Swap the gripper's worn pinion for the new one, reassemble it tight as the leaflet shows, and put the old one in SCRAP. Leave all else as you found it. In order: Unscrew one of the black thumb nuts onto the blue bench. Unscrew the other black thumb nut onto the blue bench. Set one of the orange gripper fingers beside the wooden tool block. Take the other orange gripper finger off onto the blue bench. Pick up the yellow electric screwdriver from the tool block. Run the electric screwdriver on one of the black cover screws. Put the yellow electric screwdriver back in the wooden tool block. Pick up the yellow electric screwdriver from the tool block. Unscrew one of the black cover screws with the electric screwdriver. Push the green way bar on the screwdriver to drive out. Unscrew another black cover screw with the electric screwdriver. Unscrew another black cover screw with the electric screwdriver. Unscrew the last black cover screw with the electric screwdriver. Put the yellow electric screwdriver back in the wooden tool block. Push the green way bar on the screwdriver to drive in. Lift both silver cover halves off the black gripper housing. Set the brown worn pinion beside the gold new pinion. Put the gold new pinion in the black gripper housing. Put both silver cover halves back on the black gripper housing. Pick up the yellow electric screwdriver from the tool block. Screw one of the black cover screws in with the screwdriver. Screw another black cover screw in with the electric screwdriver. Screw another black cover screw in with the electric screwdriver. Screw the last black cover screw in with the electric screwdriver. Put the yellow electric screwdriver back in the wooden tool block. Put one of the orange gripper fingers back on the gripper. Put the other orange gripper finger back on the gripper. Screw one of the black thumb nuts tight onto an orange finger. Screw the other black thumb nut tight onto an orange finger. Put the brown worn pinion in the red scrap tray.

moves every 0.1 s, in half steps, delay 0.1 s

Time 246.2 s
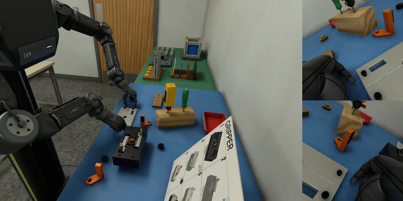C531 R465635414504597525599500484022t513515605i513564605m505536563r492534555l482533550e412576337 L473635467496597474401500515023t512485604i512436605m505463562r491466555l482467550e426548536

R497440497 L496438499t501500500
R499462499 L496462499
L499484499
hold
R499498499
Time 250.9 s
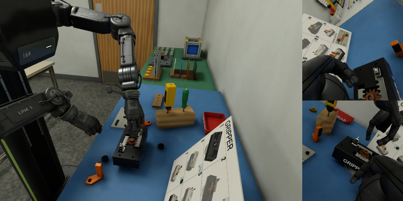C531 R445616386504597525599500484022t513515605i513564605m505536563r492534555l482533550e394559309 L484609379500600500474500597027t512481604i519441605m505441605r492466555l482467550e465532468

L499548501t500492500i500507500m500509500
L497536503t500495501i501505501m500504500
L497520503t501494499i500502500m500502499r500500499l500500499
L497508503500502497500t500499500i500501500m500503500r499500500l500501500
Li500504500m500503500r500500501
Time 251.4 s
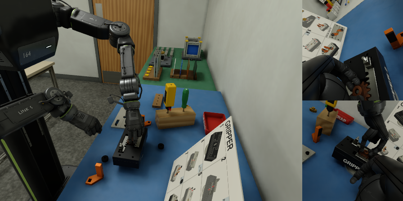C531 R445616386504597525599500484022t513515605i513564605m505536563r492534555l482533550e394559309 L484619380500600500474500597016t513475605i520446606m505446605r492466555l482467550e463539465

Lt500494498i500505499m500503499r500500499
L497500503500500500500t501487496i499506498m500504497r500500497l501500498
L497500503
Li499505498m500505498r500500497
Ll501500498
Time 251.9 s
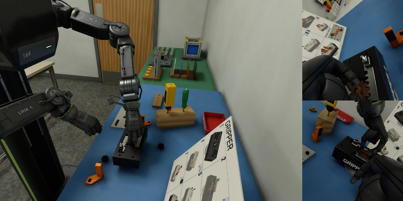C531 R445616386504597525599500484022t513515605i513564605m505536563r492534555l482533550e394559309 L484619380500600500475500597012t513473604i520448605m506448604r491466553l482467548e463539465

Lr500500498
Lr500500498l500500498
hold
Lr500500498l500500498
hold
L497498503
hold
Lr500499499l500499499
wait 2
R497480503 L497470503e507476501
R497464503 L496444504t502489497r500499499l500499499
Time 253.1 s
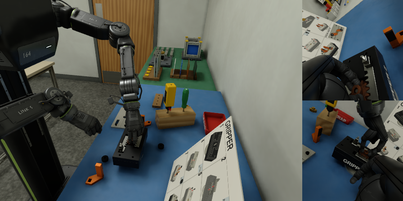C531 R445616386504597525599500484022t513515605i513564605m505536563r492534555l482533550e394559309 L484619380500600500475500597012t513473604i520448605m506448605r492466548l482466544e463539465

R497464503 L494428513500496500500t502488496m499505498
R497480503 L486430531500494500500t502486495i499507498m499506497
L473446564500486500500t502484495i499508498m499507497r499499499l500499500
L463460596500480500500
L466474617499474501500i498509497
